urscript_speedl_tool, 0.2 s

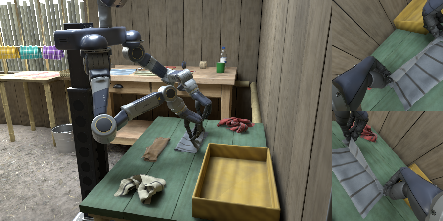R 109 502 1194, 0 100 4, 100 0 8, 0, tips 13 38 125, 18 52 126, 4 51 126, -13 46 122, -28 49 109. L 177 493 1395, -2 100 -3, -87 0 50, 0, tips 15 -41 125, 22 -51 126, 3 -47 125, -12 -47 121, -28 -49 110. Base. Camera 580, -1 30 95, 100 2 0

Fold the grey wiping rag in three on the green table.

speedl(in_tool([0.010, -0.030, 0.033, 0.00, 0.00, -0.02]), a=5) # right
rq_move(255) # right
set_thumb([0.000, 0.000, 0.000]) # right
set_index([0.000, 0.000, 0.000]) # right
set_middle([0.000, 0.000, 0.000]) # right
set_ring([0.000, 0.000, 0.000]) # right
set_little([0.000, 0.000, 0.000]) # right
speedl(in_tool([0.008, 0.036, 0.039, 0.00, 0.00, 0.00]), a=5) # left
rq_move(254) # left
set_thumb([0.000, 0.000, 0.000]) # left
set_index([0.000, 0.000, 0.000]) # left
set_middle([0.000, 0.000, 0.000]) # left
set_ring([0.000, 0.000, 0.000]) # left
set_little([0.000, 0.000, 0.000]) # left
set_base([0.000, 0.000, 0.00])
